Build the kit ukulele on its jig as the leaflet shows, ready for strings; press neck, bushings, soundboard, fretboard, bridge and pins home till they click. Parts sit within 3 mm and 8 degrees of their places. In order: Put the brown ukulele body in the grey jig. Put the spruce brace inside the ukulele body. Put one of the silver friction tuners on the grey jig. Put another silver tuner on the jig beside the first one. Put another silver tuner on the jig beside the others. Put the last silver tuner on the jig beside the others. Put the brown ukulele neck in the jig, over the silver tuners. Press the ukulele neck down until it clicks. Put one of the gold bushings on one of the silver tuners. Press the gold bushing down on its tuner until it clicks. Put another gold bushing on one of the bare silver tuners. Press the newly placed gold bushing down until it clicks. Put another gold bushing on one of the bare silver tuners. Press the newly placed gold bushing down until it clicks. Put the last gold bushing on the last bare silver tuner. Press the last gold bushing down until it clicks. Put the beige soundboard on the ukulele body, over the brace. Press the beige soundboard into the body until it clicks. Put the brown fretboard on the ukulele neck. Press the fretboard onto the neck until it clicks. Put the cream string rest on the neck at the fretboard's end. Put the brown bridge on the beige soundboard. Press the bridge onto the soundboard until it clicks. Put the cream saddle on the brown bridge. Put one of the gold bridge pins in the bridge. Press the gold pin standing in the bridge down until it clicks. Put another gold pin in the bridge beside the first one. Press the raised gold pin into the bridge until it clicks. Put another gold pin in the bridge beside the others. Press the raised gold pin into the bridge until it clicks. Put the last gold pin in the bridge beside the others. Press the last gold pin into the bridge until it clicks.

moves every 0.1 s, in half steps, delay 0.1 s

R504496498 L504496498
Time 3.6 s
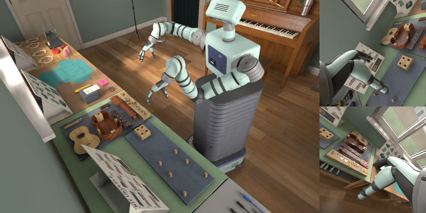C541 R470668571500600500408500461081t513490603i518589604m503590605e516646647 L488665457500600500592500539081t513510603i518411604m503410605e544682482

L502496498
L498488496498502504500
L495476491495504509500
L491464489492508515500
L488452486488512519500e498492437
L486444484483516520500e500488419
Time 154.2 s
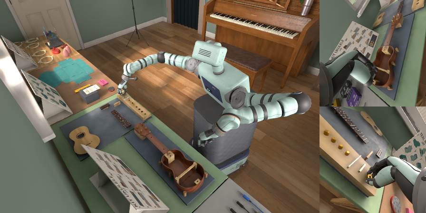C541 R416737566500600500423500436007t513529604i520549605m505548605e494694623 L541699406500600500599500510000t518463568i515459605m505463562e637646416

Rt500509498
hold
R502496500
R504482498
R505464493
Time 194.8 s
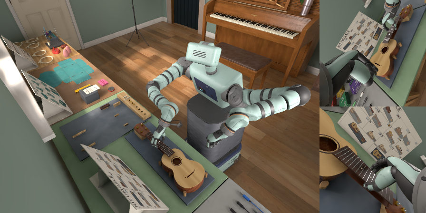C541 R486725433500600499423499436036t512516604i520565605m505565605e478691519 L550699403500600500597500526000t518463568i515459605m505463562e643646429

hold
R503502506500504502500
R505508509500506502500
R505506507500504502500
hold
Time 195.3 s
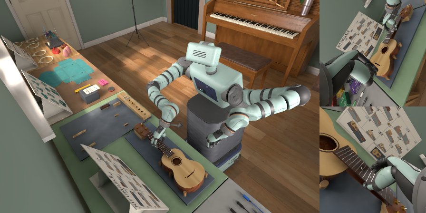C541 R486726434499600499422499438036t513517604i520565605m505564605e478692519 L550699403500600500597500526000t518463568i515459605m505463562e643646429

hold
hold
R502496502502496500500
R502496502502494500500
hold
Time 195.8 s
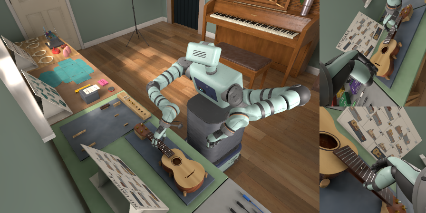C541 R486727434498600500422499437036t513517604i520565605m505564605e479692519 L550699403500600500597500526000t518463568i515459605m505463562e643646429

hold
R502498504
R502500504
R500504504500498500500
R500506504
R502506502
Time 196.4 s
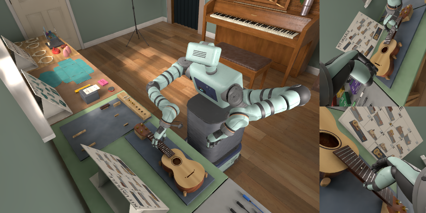C541 R486728434498600500423499436036t513517604i520565605m505564605e478692519 L550699403500600500597500526000t518463568i515459605m505463562e643646429

R502502502
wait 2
Rt500516496
Rt500508498i499495499m500496499
Rt501500500i500499500m500499500
Rt500499500i500501500m500501500
Rt500499500i500502500m500502500
Rt500499500i500503500m500503500
Rt500498500i500503500m500503500
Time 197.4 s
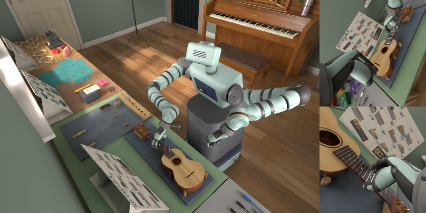C541 R486729434498600500424499436040t513514604i520567605m506567605e478693519 L550699403500600500597500526000t518463568i515459605m505463562e643646429

Rt500493500i500506500m500506500
Ri500504500m500504500
Ri500502500
hold
R500492504
R500480504
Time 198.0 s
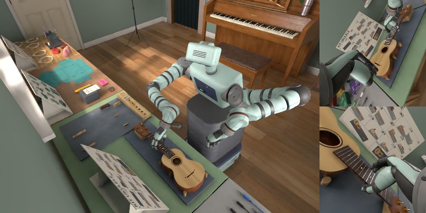C541 R486729434498600500424499436052t513508604i520572605m506572605e478693519 L550699403500600500597500526000t518463568i515459605m505463562e643646429

R492478501
R476484501
R462492499500500498500
R454498498
R464504500498500498500
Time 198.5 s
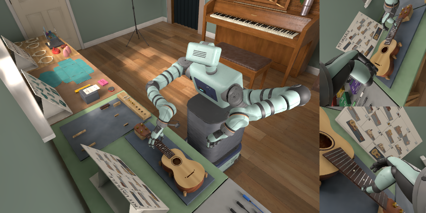C541 R481726433499600501423500436052t513507604i520572605m506572605e477692520 L550699403500600500597500526000t518463568i515459605m505463562e643646429

R484510502
R498514504
R502520504t499500500
R500522502
Rt499499501
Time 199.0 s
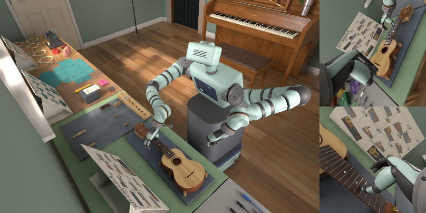C541 R477727433501600500423501436051t513508604i520572605m506572605e477693521 L550698404500600500597500526000t518463568i515459605m505463562e643646429

R500520502
hold
hold
R500508502t499499501
R500496502
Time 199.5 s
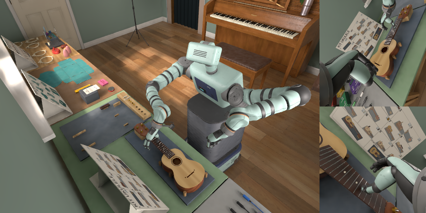C541 R476727433502600501423502436052t513508604i520572605m506572605e477693521 L550699403500600500597500526000t518463568i515459605m505463562e642646428

R502480502
R503464504
R503460506
R503466504t500501499
R502480502
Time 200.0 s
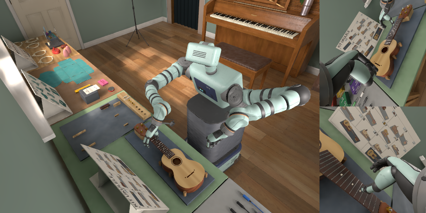C541 R476721433500600500423500436053t512506605i520572605m506572605e477690521 L550699403500600500597500526000t518463568i515459605m505463562e643646429

hold
hold
hold
hold
Rt500498501i499503501m499496499
Rt500492501i497508501m499482491
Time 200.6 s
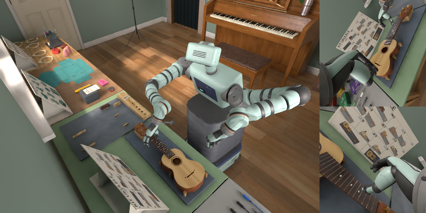C541 R476720433500600500423500436052t512507604i520572605m506572605e477689520 L550699403500600500597500526000t518463568i515459605m505463562e643646429

Rt501487500i495513499m499471476
Rt501485499i495513498m500472464
Ri495509498m501483471
hold
Rm500498494
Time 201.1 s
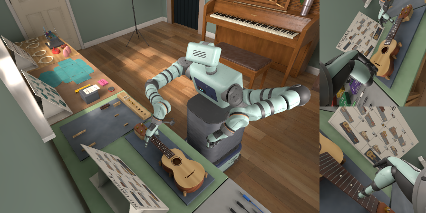C541 R476720433500600500423500436060t513491604i514588604m505538571e477689520 L550699403500600500597500526000t518463568i515459605m505463562e643646429

Rm500499495
R499496508t499503501i500498501
R491496525t499509501i500492501
R480498548t500514501i500489501m500500499
R469496573t500513500i500488500
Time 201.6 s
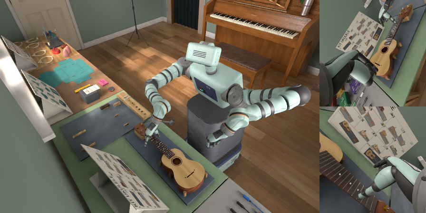C541 R475720435500600500423500436055t512493604i513586605m505536563e475689522 L550699403500600500597500526000t518463568i515459605m505463562e643646429

R461496592t500510500i500488500
R458496600t500510500i500488500
R458496600t500506500i500494500m500500499
R455498601t500502500m501500500
R455498601i500498500
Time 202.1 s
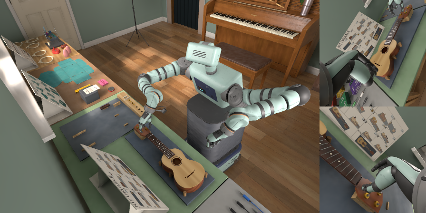C541 R465720458500600499423499436029t513511605i513567605m505536562e462691545 L550699403500600500597500526000t518463568i515459605m505463562e643646429

R455496601t501506499i501492499m500500499
R455496601t500501500i500498500m499500500
R455498601t500503500i500497500
R455498601t500499500i500503501m500500501
R455496601
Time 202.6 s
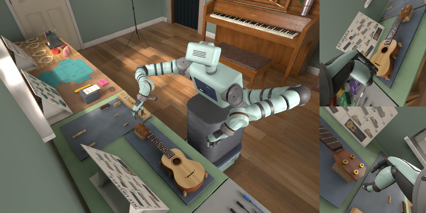C541 R452720486500600499424499436024t513513604i513564605m505536562e457691574 L550699403500600500597500526000t518463568i515459605m505463562e643646429

R455496601i500502500
R455496601
R456498599502498500500
R458498600
R458496600
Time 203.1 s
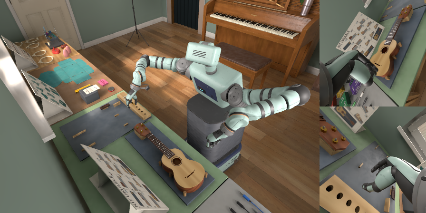C541 R440720513500600500424500435026t513513604i513565605m505536563e464686603 L550699403500600500597500526000t518463568i515459605m505463562e643646429

R458496600
R456498599
R458500600
R458506598
R461524590
